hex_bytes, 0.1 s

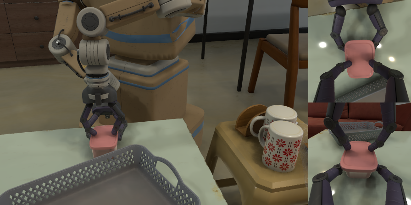R -151 495 740, 7 37 -92, -100 0 -8, 62, tips 0 -41 146, 0 37 147. L -148 454 710, 0 100 0, 100 0 6, 41, tips 0 31 145, 0 -27 145. Camera 519, 0 45 89, 100 1 0

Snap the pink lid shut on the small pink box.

7FD7FF80780080080083E8007CC80080084E8077CC8667798008008009D380085E80580079180B
